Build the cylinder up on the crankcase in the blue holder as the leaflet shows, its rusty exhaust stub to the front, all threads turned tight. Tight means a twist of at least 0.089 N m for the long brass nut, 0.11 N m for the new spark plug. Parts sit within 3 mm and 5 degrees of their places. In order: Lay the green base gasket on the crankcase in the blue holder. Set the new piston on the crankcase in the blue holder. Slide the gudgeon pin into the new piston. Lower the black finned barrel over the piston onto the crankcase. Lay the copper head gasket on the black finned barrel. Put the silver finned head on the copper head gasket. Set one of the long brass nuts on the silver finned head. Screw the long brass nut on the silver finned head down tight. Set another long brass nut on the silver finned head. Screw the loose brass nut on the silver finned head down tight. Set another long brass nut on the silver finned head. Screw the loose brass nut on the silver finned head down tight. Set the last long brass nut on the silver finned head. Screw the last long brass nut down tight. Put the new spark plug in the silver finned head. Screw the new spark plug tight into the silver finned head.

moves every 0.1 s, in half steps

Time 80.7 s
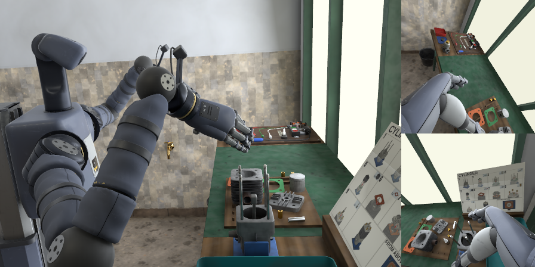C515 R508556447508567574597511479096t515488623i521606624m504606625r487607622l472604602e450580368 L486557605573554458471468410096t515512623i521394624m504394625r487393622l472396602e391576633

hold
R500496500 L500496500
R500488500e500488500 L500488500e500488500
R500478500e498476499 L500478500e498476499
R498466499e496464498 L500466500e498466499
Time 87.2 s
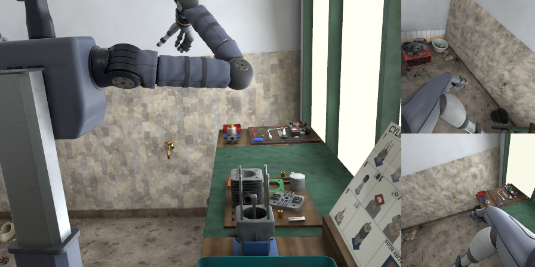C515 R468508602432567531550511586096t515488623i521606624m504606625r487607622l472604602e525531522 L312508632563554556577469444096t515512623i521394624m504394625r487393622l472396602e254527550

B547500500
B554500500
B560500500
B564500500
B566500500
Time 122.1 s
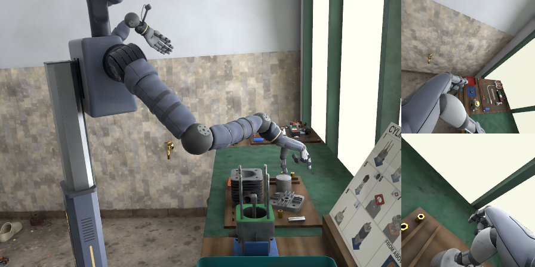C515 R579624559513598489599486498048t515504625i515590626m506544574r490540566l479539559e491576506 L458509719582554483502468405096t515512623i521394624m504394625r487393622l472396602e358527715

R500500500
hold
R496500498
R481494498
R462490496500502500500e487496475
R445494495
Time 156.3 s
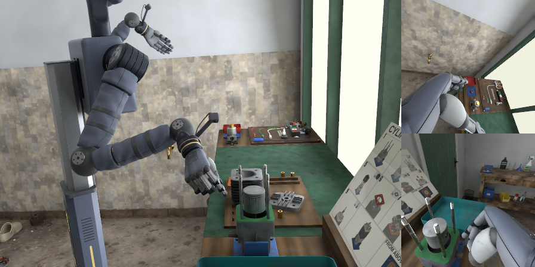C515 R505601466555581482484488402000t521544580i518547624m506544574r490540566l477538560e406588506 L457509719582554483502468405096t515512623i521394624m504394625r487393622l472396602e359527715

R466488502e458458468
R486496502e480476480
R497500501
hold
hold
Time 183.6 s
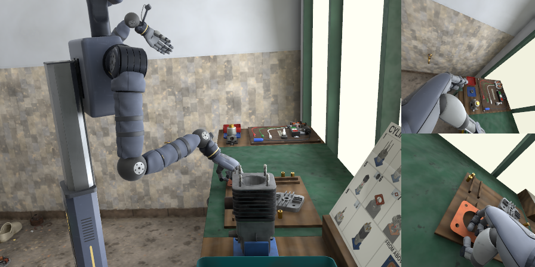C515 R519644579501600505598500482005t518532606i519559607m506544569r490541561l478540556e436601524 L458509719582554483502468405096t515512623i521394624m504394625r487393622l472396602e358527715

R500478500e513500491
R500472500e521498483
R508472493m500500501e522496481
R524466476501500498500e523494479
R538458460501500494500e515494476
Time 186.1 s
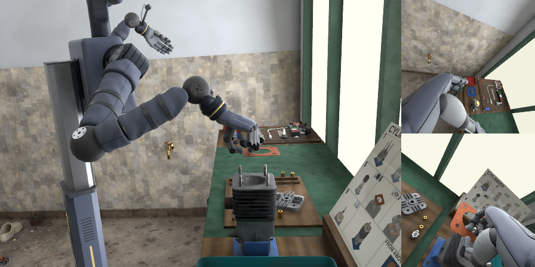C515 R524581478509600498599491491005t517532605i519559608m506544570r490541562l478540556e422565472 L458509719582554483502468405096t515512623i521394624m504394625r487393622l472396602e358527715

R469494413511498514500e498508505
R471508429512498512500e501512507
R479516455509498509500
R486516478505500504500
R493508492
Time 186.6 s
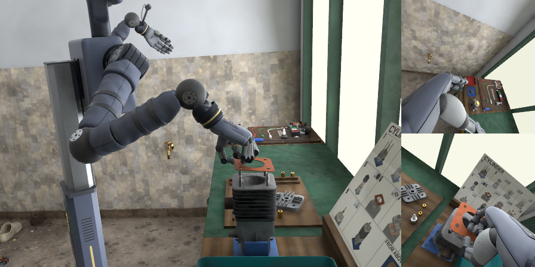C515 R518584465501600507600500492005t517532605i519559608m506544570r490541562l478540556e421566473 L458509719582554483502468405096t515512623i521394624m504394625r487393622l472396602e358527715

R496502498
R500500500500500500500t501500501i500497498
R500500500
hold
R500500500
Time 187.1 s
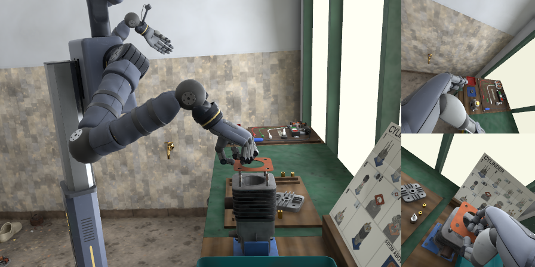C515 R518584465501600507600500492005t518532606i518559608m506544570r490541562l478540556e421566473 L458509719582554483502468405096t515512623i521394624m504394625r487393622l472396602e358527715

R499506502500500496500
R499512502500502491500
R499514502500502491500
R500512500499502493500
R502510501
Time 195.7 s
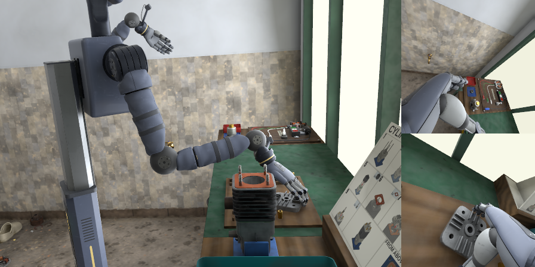C515 R560641533492600504588509454096t515470613i521623613m504623614r487624611l471619590e462598529 L458509719582554483502468405096t515512623i521394624m504394625r487393622l472396602e358527715

R500508500
R500502500
hold
hold
Rt500505503i500494504m500495504r500494504l501495505
hold
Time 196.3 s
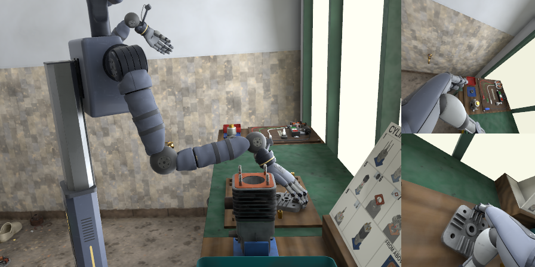C515 R560642533492600504588509454096t515473614i521621615m504621616r487621613l472617593e462598529 L458509719582554483502468405096t515512623i521394624m504394625r487393622l472396602e358527715

Ri500498501m500495504r500495504l500495505
Rt500502501i500501499m500495503r500496503l500495504
Rt500501501m500494504r500495503l500495504
Rt500502501r500494503l500495503
Rt500503502m500493504r500500499l500496503
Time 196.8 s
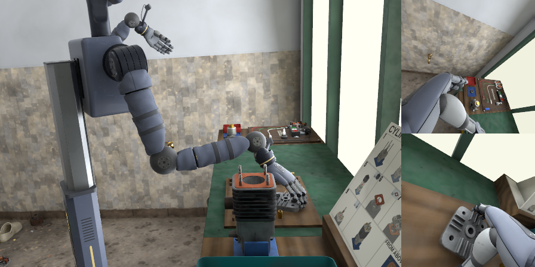C515 R560641532493600504588508454096t515477617i521621614m504617621r487615617l472608599e462598529 L458509719582554483502468405096t515512623i521394624m504394625r487393622l472396602e358527715

Rt500504502m500492503r500501499l500495503
Rt500504502m500491503l500496503
Rt500503502m500491503r500501500l500496503
Rt500503502m500497501r500501500
Rl500498501
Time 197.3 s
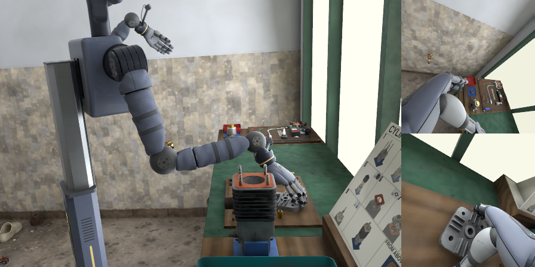C515 R560641532493600503588507454096t515482620i521621614m504615622r487617616l472602603e462598529 L458509719582554483502468405096t515512623i521394624m504394625r487393622l472396602e358527715

Rt500505502
Rt500505502
Rt500504502
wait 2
Rt500503501l500504498
hold
Rt500503501
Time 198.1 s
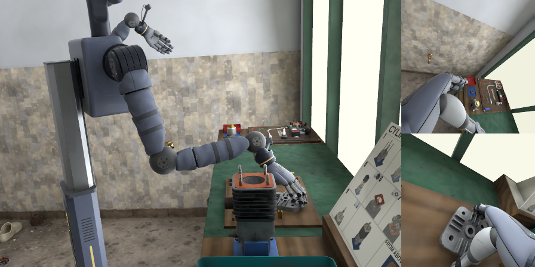C515 R560641532493600503588507454096t515490623i521621614m504616621r487617616l472606601e462598529 L457509719582554483502468405096t515512623i521394624m504394625r487393622l472396602e358527715

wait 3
Rt500498500i500499501m500496501r500499500l500503498
Rt500507501i500495502m500493501r500498501
Rt500519503i500490504m500490502r500497501
Rt501527503i500488505m500488503r500497501
Ri500491504r500497501
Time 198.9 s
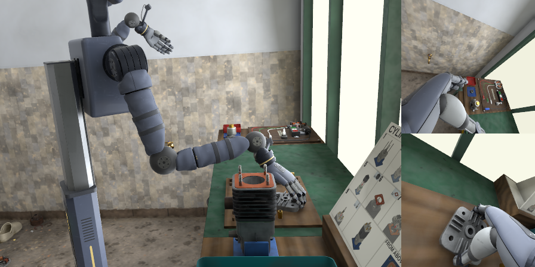C515 R560641532493600503588507454096t515499625i521614617m504614621r487614617l472609599e462598529 L458509719582554483502468405096t515512623i521394624m504394625r487393622l472396602e358527715

Rm500488502
Rt500518501
hold
Rt499518501
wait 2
R497488501
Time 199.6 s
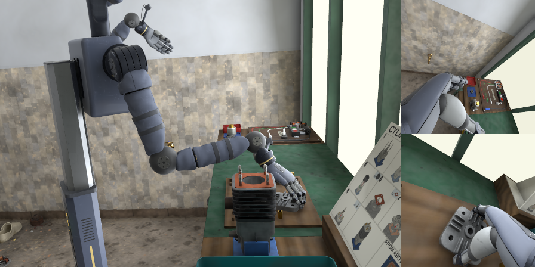C515 R560641533493600504588508454096t516500626i521614618m504614621r487614617l472609599e462598529 L458509719582554483502468405096t515512623i521394624m504394625r487393622l472396602e358527715

R498470499
R502450496501500498500
R497436492500500491500
R485420480498498481500
R477408468494496471500
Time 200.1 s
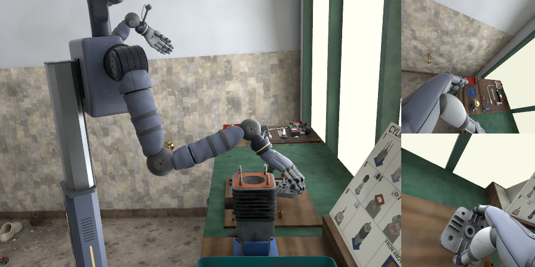C515 R558626530502600503589499455096t515499625i521614618m504613621r487614617l472609599e460599526 L458509719582555483502468405096t515512623i521394624m504394625r487393622l472396602e358527715

R471406458492494465500
R468408450492492465500e438500448
R466410445488492468500e441494442
R465414442486492472500t498520501i500494502m501490502r501498501
R463418441486490478500
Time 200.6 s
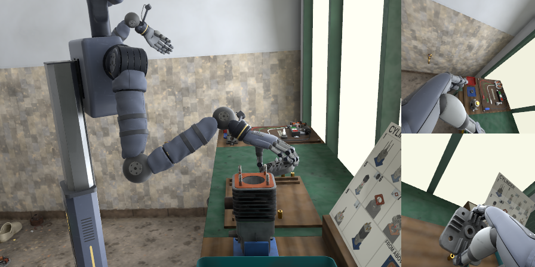C515 R550602515531595494587469463096t515499625i521613618m504613622r488613617l472609599e443598513 L458509719582555483502468405096t515512623i521394624m504394625r487393622l472396602e358527715

R463420437484490482500
R462422434483490488500
R461426432483488494500
R461430427486488502500e469450418
R460432423488488508500e475442416
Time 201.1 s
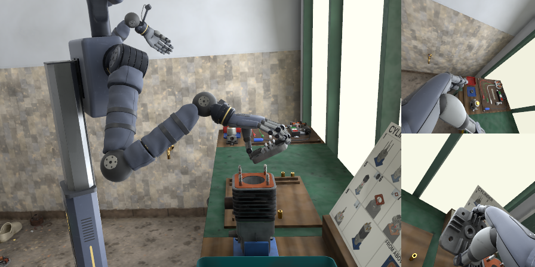C515 R540582496538591484589460478096t514499625i521613618m504613622r488613617l472609599e432589494 L458509719582554483502468405096t515512623i521394624m504394625r487393622l472396602e358527715

R461436421491488516500e484436418
R462444419494490524500t500520501i499495501r500498501
R464456420500490529500
R466470425507492534500
R471486434511492534500
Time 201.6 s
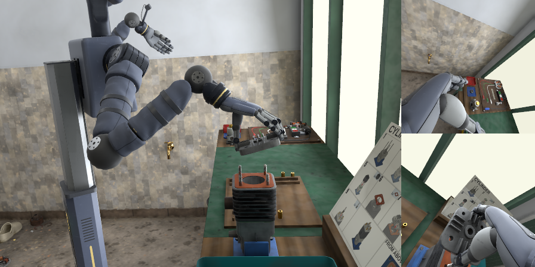C515 R530571474515598487598483488096t515499625i521613618m504613622r488613617l472609599e431572476 L458509719582554483502468405096t515512623i521394624m504394625r487393622l472396602e358527715

R476502443515494531500
R480518453516494527500
R484528467515496525500
R490530478510498518500
R494526489505498509500
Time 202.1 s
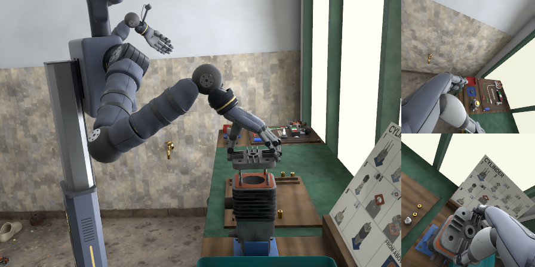C515 R525578465494600500599506492096t515499625i521614617m504613622r488614617l472609599e434566471 L458509719582554483502468405096t515512623i521394624m504394625r487393622l472396602e358527715

R497514497
R498502499500500500500
hold
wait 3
R499502502
R501506503498498499500
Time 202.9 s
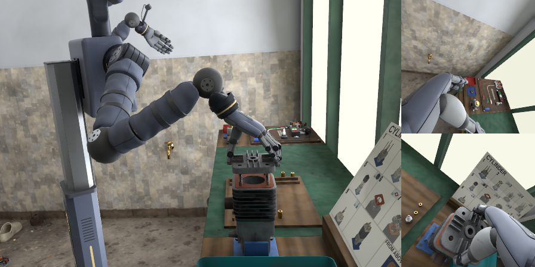C515 R525580464493600500599507492096t515499625i521614617m504613622r488614617l472609599e434566471 L458509719582555483502468405096t515512623i521394624m504394625r487393622l472396602e358527715

R502508501
R500506500
R497506501
R499504502
R500504500t500519501i501495502m500489502r499497501
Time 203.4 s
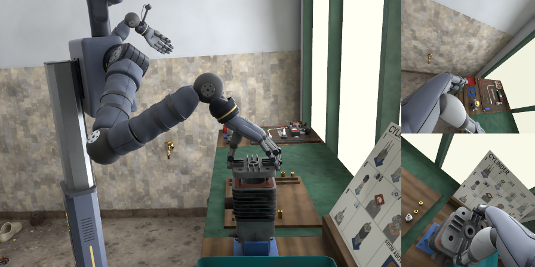C515 R525583465493600500600507493096t515499625i521614617m504613622r488614617l472609599e433567472 L458509719582555483502468405096t515512623i521394624m504394625r487393622l472396602e358527715

R500502500
R499500502
R499498502
hold
hold
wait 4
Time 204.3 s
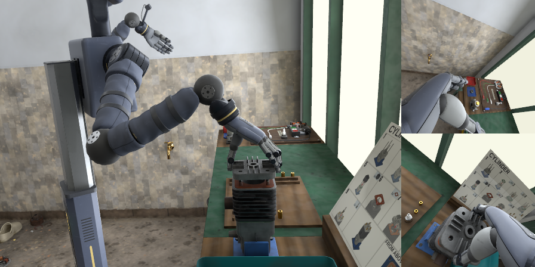C515 R525584465493600500600507493096t515499625i521614618m504613622r487613618l472609599e433567472 L458509719582554483502468405096t515512623i521394624m504394625r487393622l472396602e358527715

R497504501
R497514501
R499516502
R499514502
R499510502t498520501r501498501
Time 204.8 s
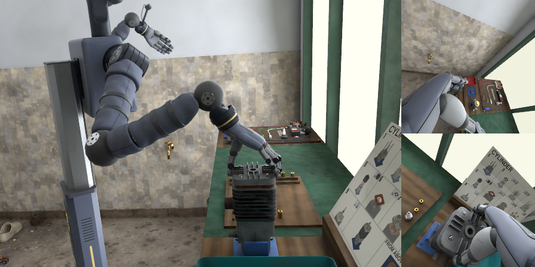C515 R525588465493600500600507493096t515499625i521614618m504613622r487613618l472609599e431569473 L458509719582554483502468405096t515512623i521394624m504394625r487393622l472396602e358527715

R499508502
hold
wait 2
R500500500t500510501i500497501m500494501r500498501
Rt501500500i499500500m499500500r499500500
Rt500499499i500502499m500502499r500502499l500501499
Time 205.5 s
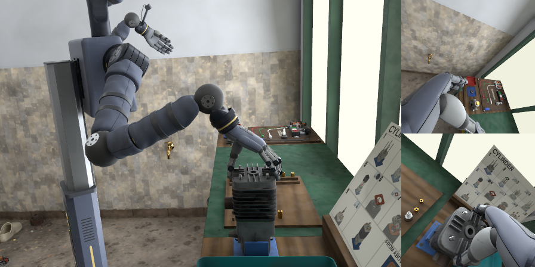C515 R525589465493600500600507493096t515498625i521614617m504614621r487614618l472609599e431569474 L458509719582554483502468405096t515512623i521394624m504394625r487393622l472396602e358527715

Rt500498499i500503498m500503498r500503498l500503498
Rt500497498i501504497m500504497r501504497l500504497
Rt500491497i500507495m500505496r500505496l500507495
Rt501482494i500506497l500506495
Rt501482493i500503499l500505495
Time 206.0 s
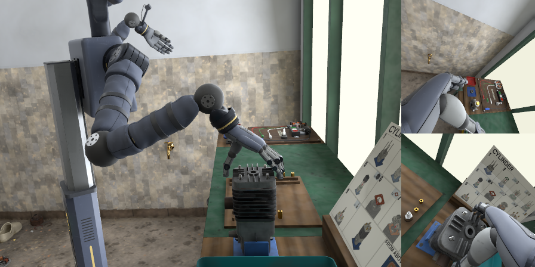C515 R525589465493600500600507493096t515484620i521622612m504620617r487620613l472615594e431569474 L458509719582554483502468405096t515512623i521394624m504394625r487393622l472396602e358527715

Rt501487494i500499502
Rt498494496i500497503l500502498
R500490500t499497498
R500470500
R500452500
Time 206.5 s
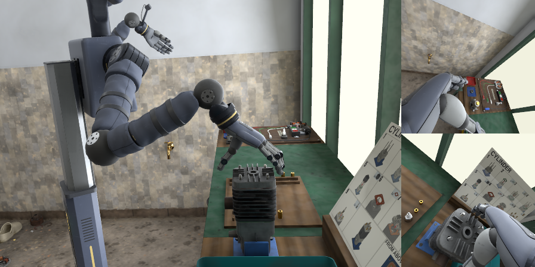C515 R525585465493600499600506493096t515474615i521620615m504620617r487620613l472616593e432568473 L458509719582554483502468405096t515512623i521394624m504394625r487393622l472396602e358527715

R500440500
R499444502
R499458502
R500474500
hold
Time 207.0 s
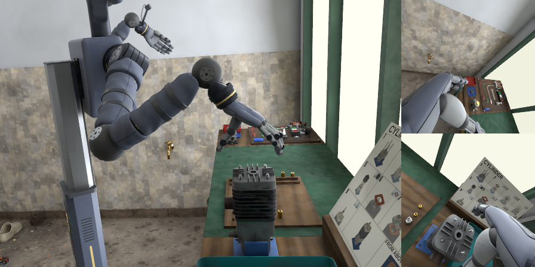C515 R525574465493600499600506493096t515474615i521620615m504620617r487620613l472616593e436564470 L458509719582554483502468405096t515512623i521394624m504394625r487393622l472396602e358527715

hold
R500500500
hold
Rm500499500
Rt500502502i498496503m500483503r500491503l499500500
Rt501507505i496491506m500446493r500458504l501479512
Rt501511507i495488507m501433472r501427479l504442507
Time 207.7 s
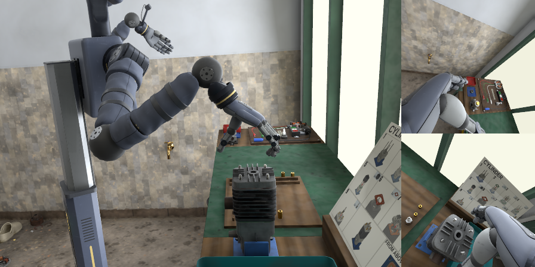C515 R525574465493600500600507493096t515478618i518614620m504581616r488591618l473602603e436564470 L458509719582554483502468405096t515512623i521394624m504394625r487393622l472396602e358527715

Rt503511506i496490506m502448458r502435454l507428479
Rt500507503m502477466r501466456l505450455
Rm501493483r501493474l503482464
Rr501499495
Rr500500498
Rr500500498l501500498
hold
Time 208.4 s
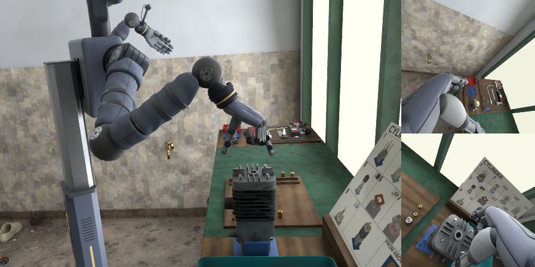C515 R525574465493600500600507493072t515487623i515605624m506543575r490540568l479539563e436564470 L458509719582554483502468405096t515512623i521394624m504394625r487393622l472396602e358527715

R499496502498500499500t500511501i500494501r500500498l500501497
R502486505496502494500t500516501i500488501e495496498
R505480513491502487500t500516498i500488501
R510482522486504478500t500512491i500492498
R513488530485506471500t501513483i500491489
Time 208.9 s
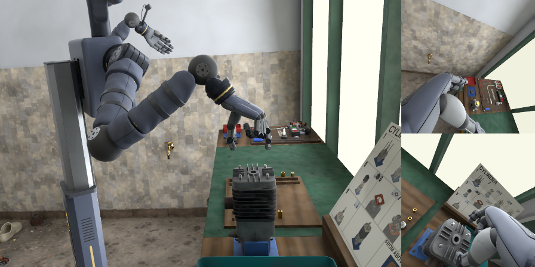C515 R526570467503600493600496491045t516507621i515590626m506543574r490540567l479539560e434565471 L458509719582554483502468405096t515512623i521394624m504394625r487393622l472396602e358527715

R517498536484506467500i500489483
R522510543484508467500t500511491i501490485
R527528552489510466500t500511497i501491492
R533546559495512467500t500507499i501490498
R537562563503516475500t500502500i501494500
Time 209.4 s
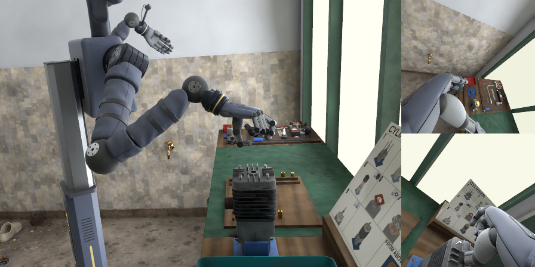C515 R534575479532593480592465484020t517524606i517572608m506543574r490540567l479539560e428579483 L458509719582554483502468405096t515512623i521394624m504394625r487393622l472396602e358527715

R541574565509516484500i501495500
R541580560512516492500
R538586552514516502500t501502500
R536588547517516512500t500501499i500497499r500500499
R533592544519514517500i499500500
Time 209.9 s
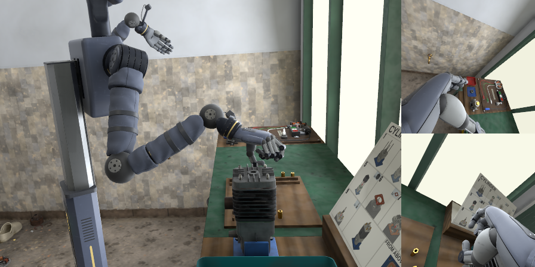C515 R544597495532594486587465466016t517524606i517567608m506543574r490540566l479539560e435594503 L458509719582554483502468405096t515512623i521394624m504394625r487393622l472396602e358527715

R530594540517512521500t500502499i500498499
R528598535515510525500t500500501i500501500
R526600529513510525500t500500501
R522598525510508526500t501501500
R515590520507506523500
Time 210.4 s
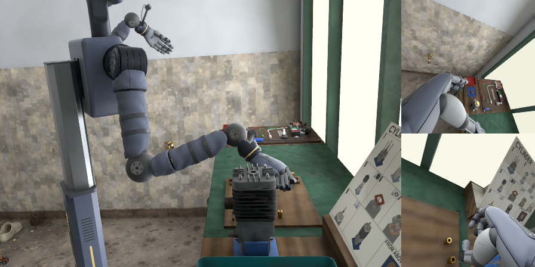C515 R551624505509600497588491454015t517525606i517567607m506543574r490540566l479539560e447598514 L458509719582554483502468405096t515512623i521394624m504394625r487393622l472396602e358527715

R511576514506504516500t500501500
R506554507504504511500
R503532503
R502514501
hold
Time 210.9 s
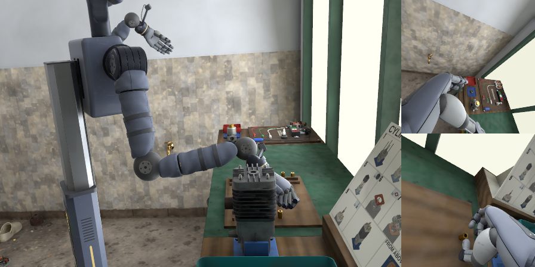C515 R553638507500600500588500452014t517526606i517567607m506543574r490540566l479539560e451599517 L458509719582554483502468405096t515512623i521394624m504394625r487393622l472396602e358527715

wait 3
R499500497
hold
R501500498
hold
hold
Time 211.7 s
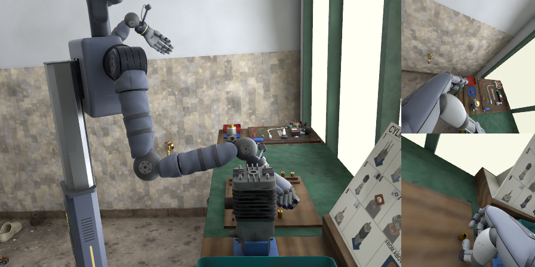C515 R553638507500600500588500452014t517526606i517567607m506543574r490540566l479539560e451599517 L458509719582554483502468405096t515512623i521394624m504394625r487393622l472396602e358527715

R498512499
R497524497
R497526497
R500518500
R500510500
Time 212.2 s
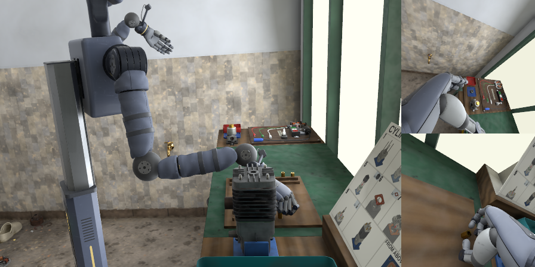C515 R552643506500600500588500452014t517526606i517567607m506543574r490540566l479539560e450599518 L458509719582554483502468405096t515512623i521394624m504394625r487393622l472396602e358527715

hold
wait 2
Rt500505500i500495500
hold
Ri501495500
Ri501495500
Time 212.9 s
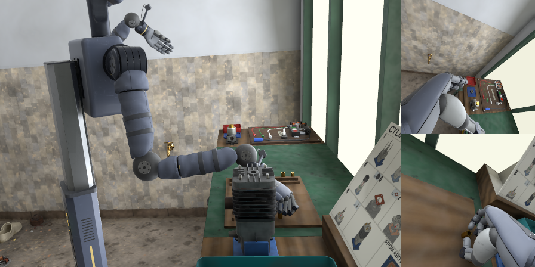C515 R552643506500600500588500452008t517531606i518563608m506543574r490540566l479539560e450599518 L458509719582554483502468405096t515512623i521394624m504394625r487393622l472396602e358527715

Rt500501500i500495500
Rt500502500i500495500
Rt500503500i500495500
Rt500504500i500497500
Rt501501498i501498498m500500499l500500499
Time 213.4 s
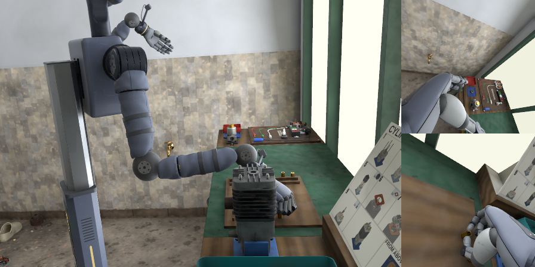C515 R552643506500600500588500452003t517533607i518558609m506543574r490540566l479539560e450599518 L458509719582554483502468405096t515512623i521394624m504394625r487393622l472396602e358527715

Rt501504497i501495497m500500497r500501498l500500498
Rt501506496i501493495m500500497r500500497l501500497
Rm500500497r500500497
R500492500t501507497i502492496m500500497r500500497l501501498e501496489
R500476500m500500497r500500497l501500498e501496487
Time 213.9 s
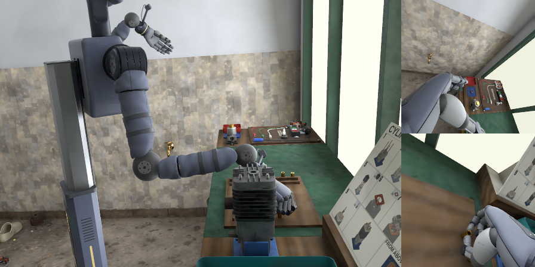C515 R552643506500600500588500452002t518534606i518558608m506543571r490540563l479540557e450599517 L458509719582554483502468405096t515512623i521394624m504394625r487393622l472396602e358527715

R502460496500498500500m500500497r500500497l500500498
R506450492499498497500
R509438480497494492500m500500497r500501497l500500498
R511422466495486487500
R505410456492482483500m500500497r500501498l500501498
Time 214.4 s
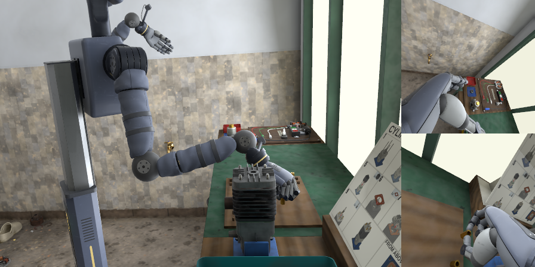C515 R554627502506600498590494457002t518534606i520557608m506543566r490541558l479540553e450597511 L458509719582554483502468405096t515512623i521394624m504394625r487393622l472396602e358527715

R497404453492480483500
R488406453491476487500
R484406453491476491500m500501499r500501499l500501499
R480408453492476494500
R476410452492474499500
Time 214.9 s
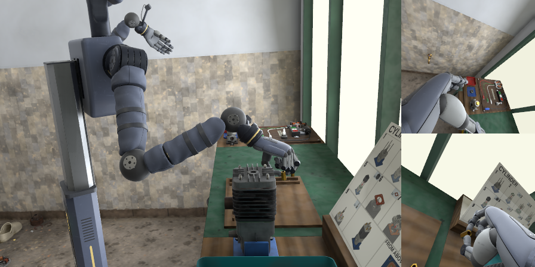C515 R552601489518598492596480478002t518534606i520557608m506544563r490542557l478542552e446589494 L458509719582554483502468405096t515512623i521394624m504394625r487393622l472396602e358527715

R472412450494472504500m500501499r499501499l500500499
R469412448496472509500
R464422449498472514500
R461438449502470519500
R463462457508472521500
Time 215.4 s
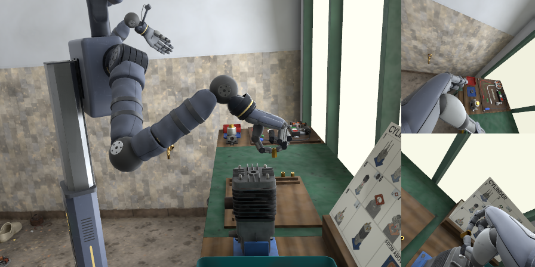C515 R542579475511599493599489505002t518534606i520557608m506545562r489542556l478542551e445574477 L458509719582554483502468405096t515512623i521394624m504394625r487393622l472396602e358527715

R468490468511478520500
R476512480509486515500
R486522492505494509500
R493522497503498503500
hold
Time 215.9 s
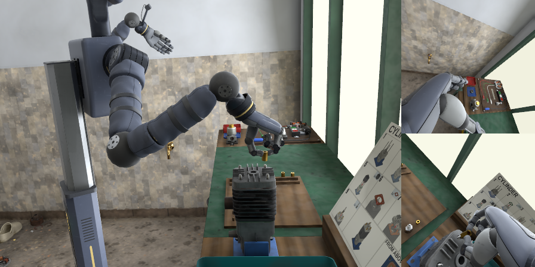C515 R536581471500600500599500517002t518534606i520557608m506545562r489542556l478542551e445571475 L458509719582554483502468405096t515512623i521394624m504394625r487393622l472396602e358527715

hold
hold
R502506501
R503514499
R501514498
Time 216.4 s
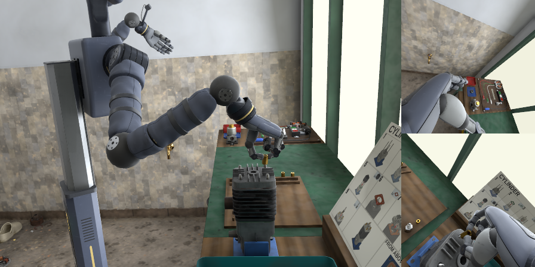C515 R536584470500600500599500517002t518534606i520557608m506545562r489542556l478542551e444572475 L458509719582554483502468405096t515512623i521394624m504394625r487393622l472396602e358527715

R500510500
R499508502
R499508502
hold
R500502500
